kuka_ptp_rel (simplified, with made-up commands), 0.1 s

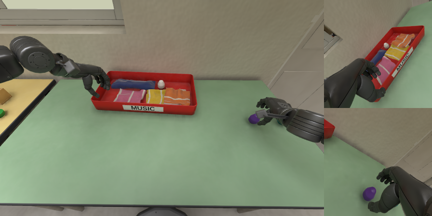R joints 106 84 -115 120 23 -51 82, 507 -424 78, 33 -10 -94, 90 -28 34, 68, tips 15 5 124, 21 88 125, 4 89 126, -13 88 122, -27 89 109. L joints 120 60 -109 103 95 -49 16, 545 239 177, 2 -8 -100, -88 47 -5, 35, tips 15 -22 124, 21 -72 125, 4 -72 125, -13 -73 122, -27 -75 109. Torso joints 209. Base. Head 0 40. Camera 139 0 515, 68 0 -73, 0 -100 0

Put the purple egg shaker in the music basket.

R: PTP_REL {A1 -0.99, A2 -0.52, A3 -0.25, A4 -0.64, A5 -1.32, A6 0.52, A7 1.32}
R: GRIP(64.2)
R: SET_thumb({thumb_x 0.0, thumb_y 1.7, thumb_z 0.0})
R: SET_index({index_x 0.0, index_y -1.8, index_z 0.0})
R: SET_ring({ring_x 1.0, ring_y -0.8, ring_z 0.0})
